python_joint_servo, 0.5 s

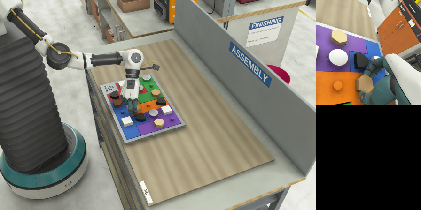R joints 11 50 60 18 -99 120, 258 -702 46, 1 0 -100, -80 -61 -1, 35, tips 15 21 124, 24 71 125, 6 72 125, -10 42 56, -22 42 51. Torso joints 449. Base. Camera -395 -1514 1021, 51 52 -68, 72 -70 0
arm.servo_j([0.191, 0.873, 1.047, 0.309, -1.733, 2.095])
arm.gripper.move(0.035)
arm.move_thumb(0.015, 0.021, 0.124)
arm.move_index(0.024, 0.071, 0.125)
arm.move_middle(0.006, 0.072, 0.125)
arm.move_ring(-0.010, 0.042, 0.056)
arm.move_little(-0.022, 0.042, 0.051)
torso.move(0.449)
base.move(0.000, 0.000, 0.000)

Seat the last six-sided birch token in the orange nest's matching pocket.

arm.servo_j([0.203, 0.867, 1.030, 0.297, -1.726, 2.087])
arm.gripper.move(0.021)
arm.move_thumb(0.016, 0.035, 0.122)
arm.move_index(0.023, 0.064, 0.124)
arm.move_middle(0.006, 0.067, 0.124)
